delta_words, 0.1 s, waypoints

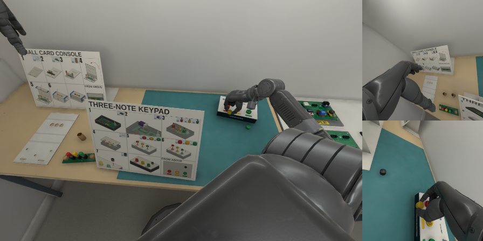R 242 566 495, -1 100 1, -76 -1 65, 8, tips 15 29 124, 16 60 126, 7 44 65, -10 41 57, -21 41 52. L -400 177 388, 0 100 0, 57 0 -82, 96, tips 15 12 123, 21 -106 124, 4 -106 125, -13 -107 122, -28 -104 102. Base. Head -35 52. Camera 644, 0 79 61, 100 0 0

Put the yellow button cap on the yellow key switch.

R right 48 up 10 away 31 cw 4 close 8t501514496i502488496m500500498r501500499l500501499 L away 1 tipaway 0 B500500500 E501500
